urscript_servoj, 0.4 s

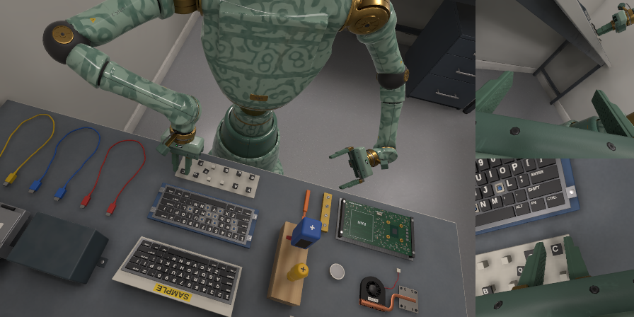R joints 93 49 -118 128 -156 84 79, 408 -214 895, 33 -6 -94, -20 -98 -1, 26. L joints -8 43 -19 57 -55 93 -138, 281 331 747, 46 -88 -9, -74 -44 51, 110. Torso joints 355. Base. Camera 786 -64 1658, -49 2 -87, -8 99 7
servoj([1.6310, 0.8468, -2.0641, 2.2273, -2.7237, 1.4593, 1.3755]) # right
rq_move(195) # right
servoj([-0.1461, 0.7429, -0.3369, 0.9904, -0.9564, 1.6280, -2.4003]) # left
rq_move(0) # left
set_torso([0.355])
set_base([0.000, 0.000, 0.0000])

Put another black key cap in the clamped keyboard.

servoj([1.6065, 0.8402, -2.0683, 2.2140, -2.7425, 1.4498, 1.3861]) # right
set_base([0.000, 0.000, 0.0001])
